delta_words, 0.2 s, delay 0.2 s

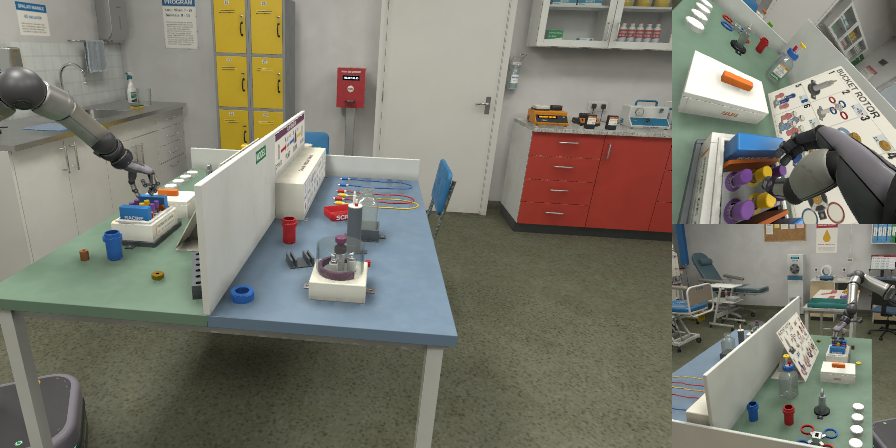R -577 427 1395, 0 100 7, 77 -4 63, 24, tips 12 20 104, 20 58 105, 5 58 105, -8 34 55. Base. Camera 560, 1 34 94, 100 -3 0

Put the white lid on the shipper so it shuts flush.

R up 12 away 52 tipnear 1 ccw 10 open 20t500490500i500510500m500510500r500500500
